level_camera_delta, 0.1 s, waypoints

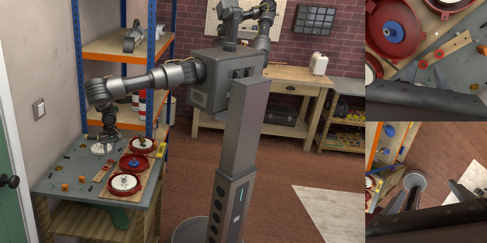R 282 497 1942, 0 100 0, 77 0 64, 110. L -314 860 1340, 0 100 0, -86 1 -52, 40. Base. Camera 949, 3 44 90, 100 -7 0

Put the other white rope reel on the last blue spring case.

R499500501500500500500 L469500555499476501500 B500500500
